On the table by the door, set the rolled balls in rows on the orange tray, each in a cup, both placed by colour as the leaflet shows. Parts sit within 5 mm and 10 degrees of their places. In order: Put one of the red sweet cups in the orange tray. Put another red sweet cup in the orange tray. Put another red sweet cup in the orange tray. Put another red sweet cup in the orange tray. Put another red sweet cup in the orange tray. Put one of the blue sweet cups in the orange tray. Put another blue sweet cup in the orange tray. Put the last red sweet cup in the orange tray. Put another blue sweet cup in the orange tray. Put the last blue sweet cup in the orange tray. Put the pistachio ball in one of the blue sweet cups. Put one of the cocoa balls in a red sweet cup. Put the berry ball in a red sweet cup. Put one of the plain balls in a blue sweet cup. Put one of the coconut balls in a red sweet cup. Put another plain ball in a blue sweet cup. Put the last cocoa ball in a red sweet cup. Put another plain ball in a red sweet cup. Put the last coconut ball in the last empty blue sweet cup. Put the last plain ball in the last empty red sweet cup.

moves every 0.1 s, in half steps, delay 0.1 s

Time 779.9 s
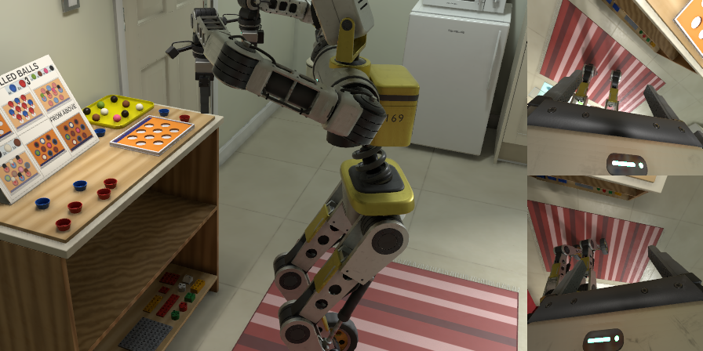C528 R492651711500600500494500600110e553615745 L466646625500600500494500600109e489596556

hold
B500500498
B501500492
B502500483
B503500475
L500500502 B505500468
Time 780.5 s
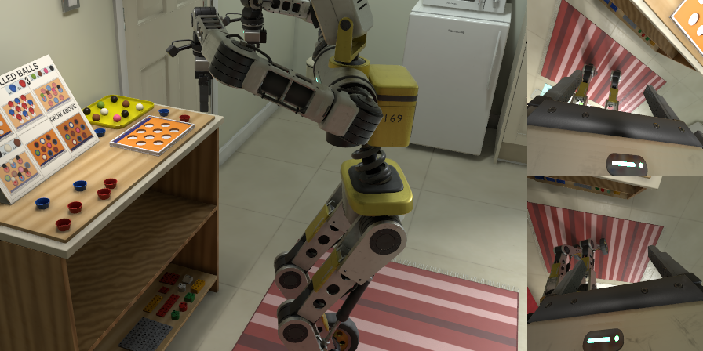C528 R495651714500600500498500600110e556615746 L466646628500600500498500600109e487596558

R502500502 B506500460
B506500453
B507499446
B508499441
B508500436
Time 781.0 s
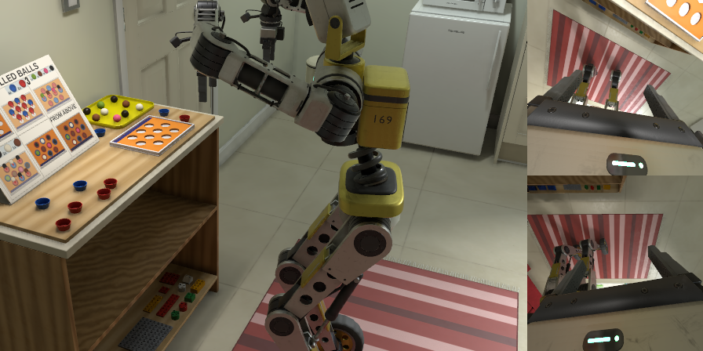C528 R510651726500600500516500599110e574614746 L466646646500600500516500599109e476596573

B509500431
L502500500 B509499426
L500500502 B510499424
B510499422
L500500500 B511499420
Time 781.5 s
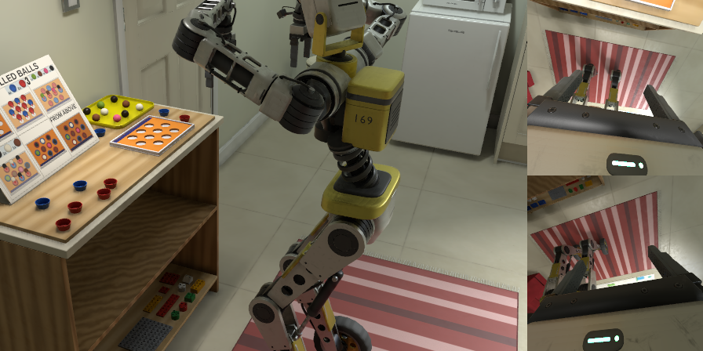C528 R537651738500600500542500591110e604614739 L473646674500600500542500591109e462596599

R502500500 B511499419
B510500420
B510500421
B510499423
B510499425
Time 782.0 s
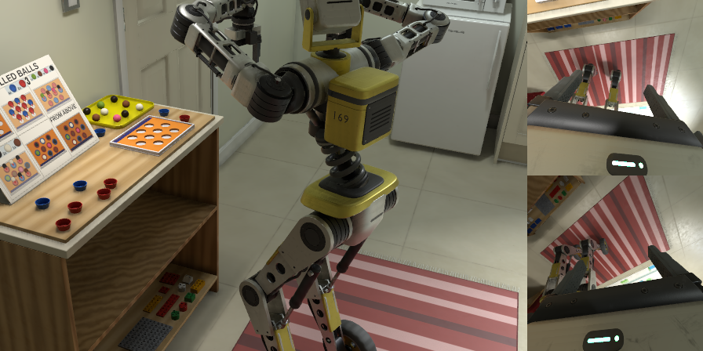C528 R570651741500600500568500573110e634614722 L489646700500600500568500573109e456596633

B509499429
B509499433
B508500438
B507500444
R498500500 B506500451
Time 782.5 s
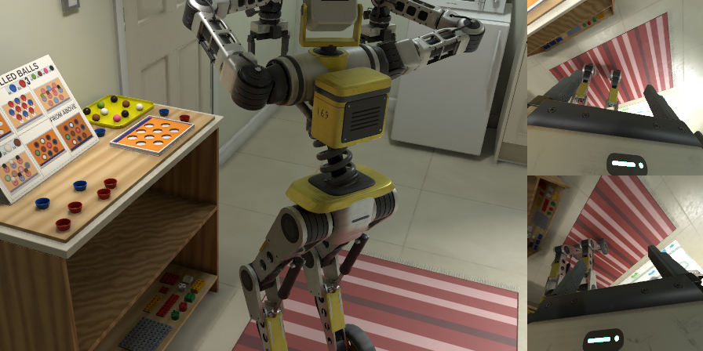C528 R597651737500600500585500553110e655614701 L509646718500600500585501553109e459596663

B506500457
B505500464
L498500500 B504500472
B502500480
L498500498 B501500488
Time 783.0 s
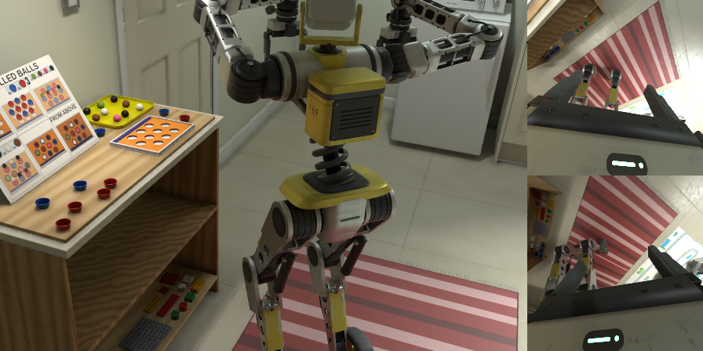C528 R611651732500600500591500540110e664614687 L521646725500600500592500540109e465596679

R498500500
hold
hold
hold
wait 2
L496500500
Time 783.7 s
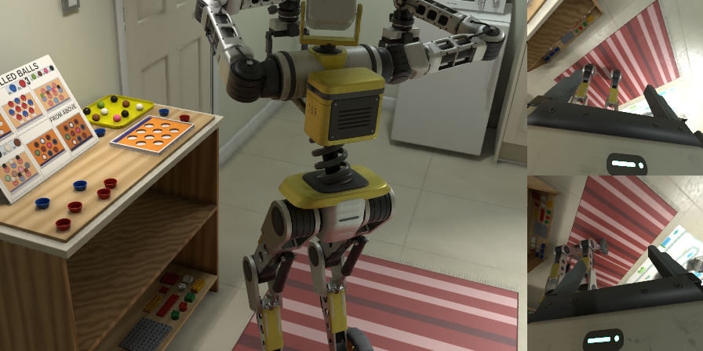C528 R612651731500600500592500539110e665615685 L522646725500600500592500539109e465596681

L488498501500498498500
L480498502500496496500
L472498501499496494500
L466498502499496494500
L458496501499494492500
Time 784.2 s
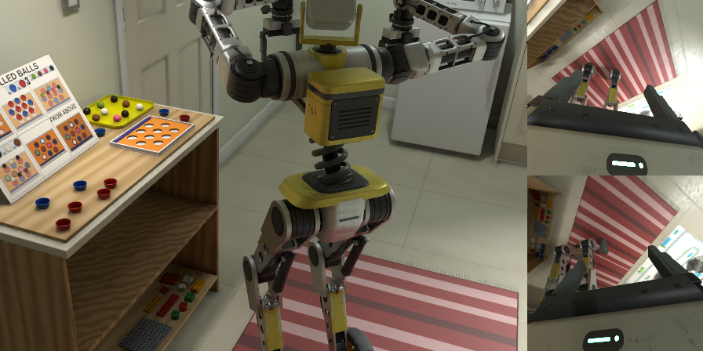C528 R612651731500600500592500539110e665615685 L516646726503600500591497542109e461597679

L450496500499492492500e454520481
L441498499499492492500e449524478
L435500497501490490500e444524470
L427502494501488490500
L420504491499488488500
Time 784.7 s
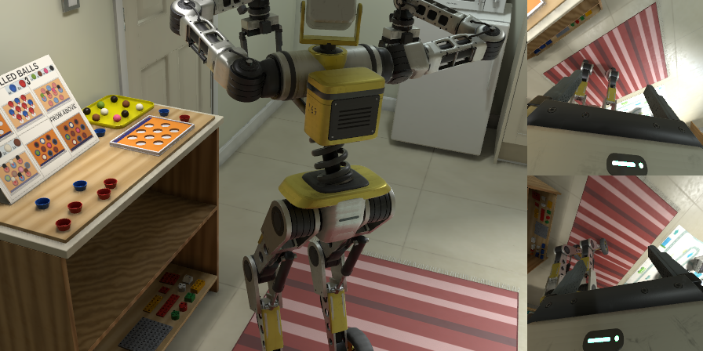C528 R612651731500600500592500539110e665614685 L501645725512599500587489549109e448602673

L416506485499486488500
L411508480501486490500e439534442
L407510474501484490500e443538440
L404514467501484492500e446536432
L401516459501482492500e449534421
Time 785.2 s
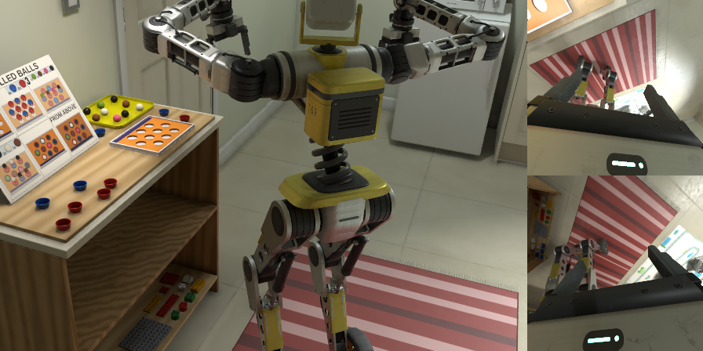C528 R612651731500600500592500539110e665615685 L476648720523597503577480560109e432611658

L402520451501480492500e454532413
L401520443501480494500e462530410
L402522435500480496500e469528405
L407522428500478498500e477528400
L410522420500478498500e485528399
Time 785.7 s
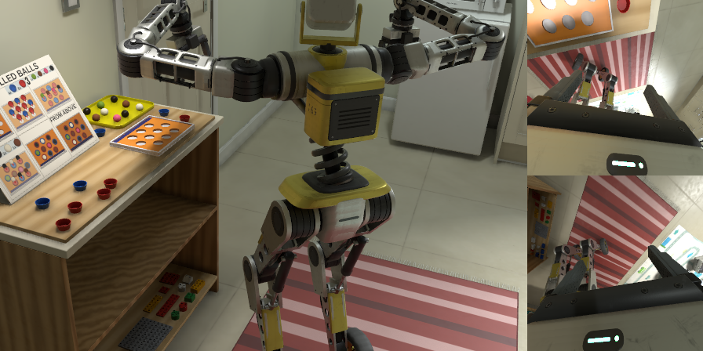C528 R612651731500600500592500539110e665615685 L449653704527596510563475574109e420619633

L416522413498478500500
L421520408498478502500
L429518403498478504500
L436514401496478504500
L444512398494480505500
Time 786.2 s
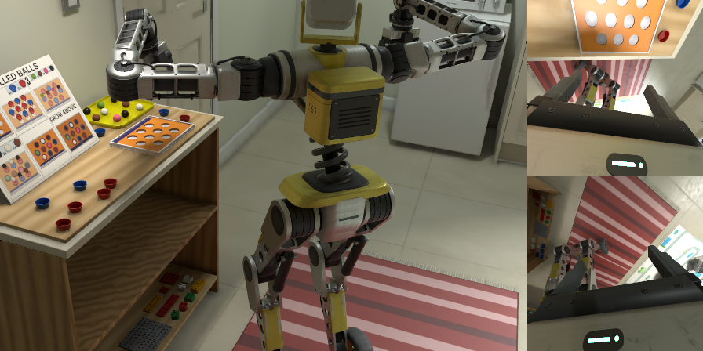C528 R612651731500600500592500539110e665614685 L427659678523596515546476586109e419624603

L452510397493480507500
L460506398493480509500
L467502401493482509500
L473500404491482507500e546486428
L479498408491482507500e547480436
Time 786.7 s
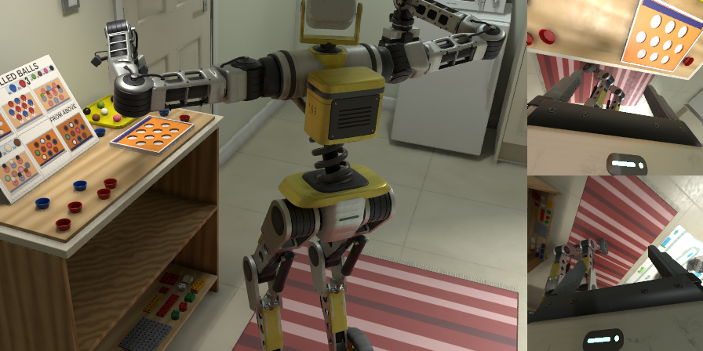C528 R612651731500600500592500539110e665614685 L415661650514598513530483594109e429624579

L486494415491484509500e548482442
L491492421491486509500e547482450
L494492428491488507500e545478457
L497490436493490507500
L499490442493490507500
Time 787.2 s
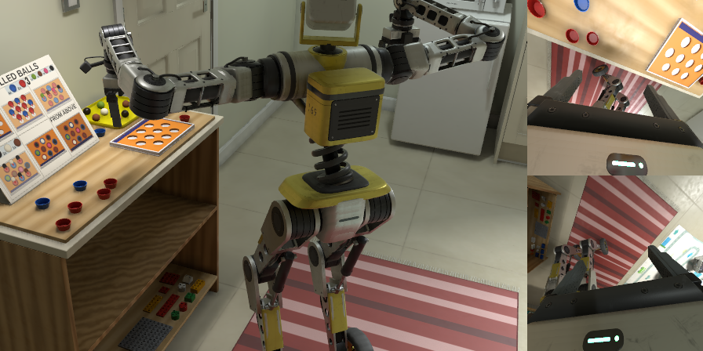C528 R612651731500600500592500539110e665615685 L412659627505600506517493598109e443618563

L500492450493492505500
L501492460492494503500e528484481
L503492470494494503500e524482485
L501494478496496502500
L500498484498498502500
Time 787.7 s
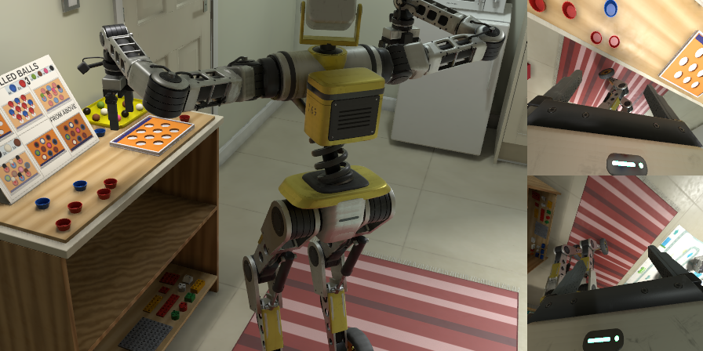C528 R612651731500600500592500539110e665615685 L413656616501600501511499599109e452615557

hold
L500500498
hold
hold
L488500487500498500483
L475500475500498500466
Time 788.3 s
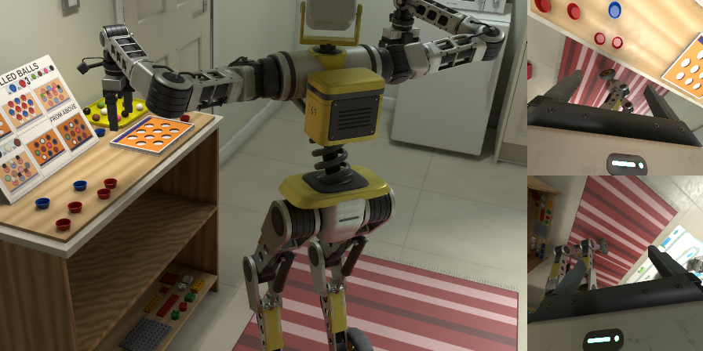C528 R612651731500600500592500539110e665615685 L412656614500600500510500599109e453614556

L461508458
L452522449498500500484
L459550458
L471578473500500500483
L482590484
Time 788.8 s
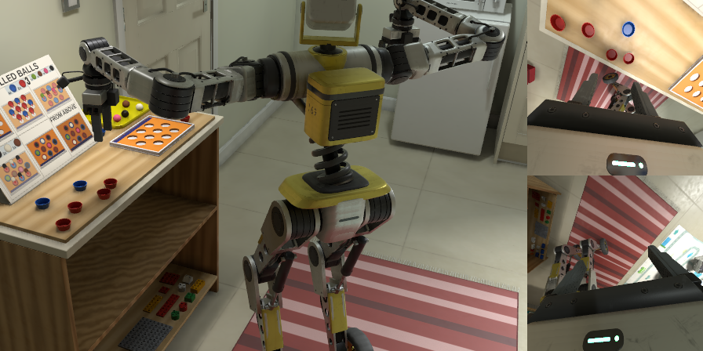C528 R612651731500600500592500539110e665615685 L402665603501600500509500600045e455615555

L491592489e498520498
L495594494e496524498
L496592496
L498580498
L500564500
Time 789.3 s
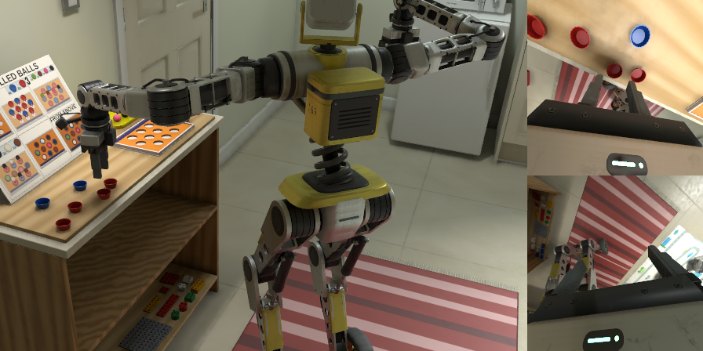C528 R612651731500600500592500539110e665614685 L400690601501600500509500600042e453619555

L500540500
L500520500
hold
hold
hold
L502516500
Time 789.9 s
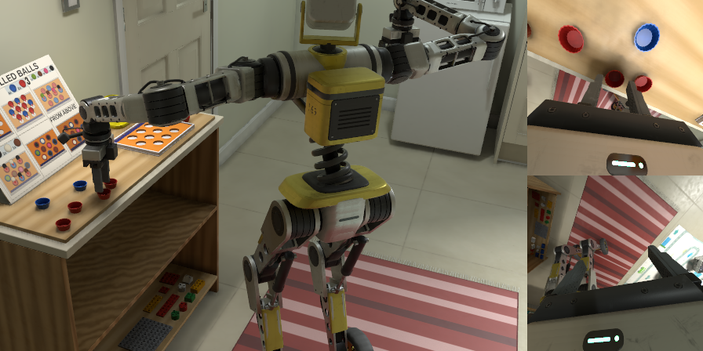C528 R612651731500600500592500539110e665614685 L400698601500600500509500600042e451620556

L502528498
L500524498e498510500
L500512500
hold
hold
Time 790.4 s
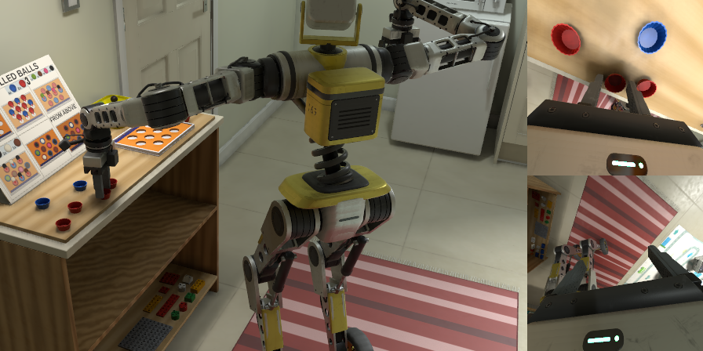C528 R612651731500600500592500539110e665615685 L400703601500600500509500600042e451622556

L500500500500500500490
hold
hold
hold
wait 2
L500486500
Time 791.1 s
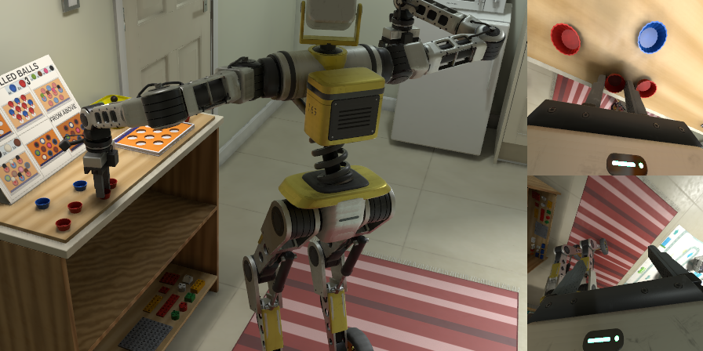C528 R612651731500600500592500539110e665615685 L400703601500600500509500600034e451622556

L502468504
L507456523
L513452547
L520466574
L525484592e459506531
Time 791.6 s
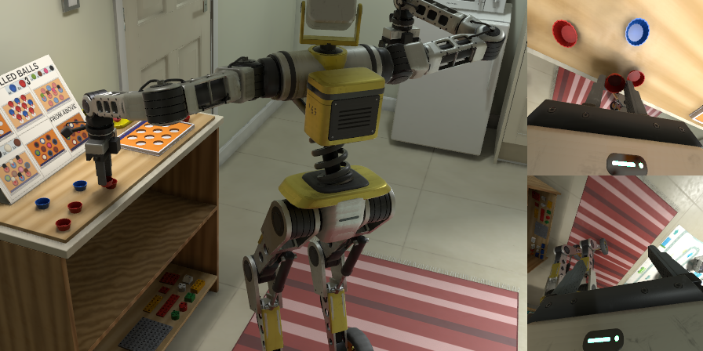C528 R612651731500600500592500539110e665615685 L401694606500600500509500600034e451620557

L528494602e448514542
L528498604e447514546
L528500602e444512557
L530502601e445514563
L530502603
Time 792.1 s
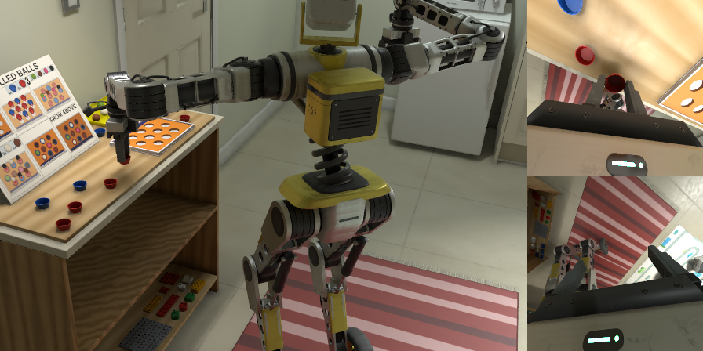C528 R612651731500600500592500539110e665615685 L409692633500600499509501600034e437622569

L528500604
L528500602
L528500602
L528500602
L527502600
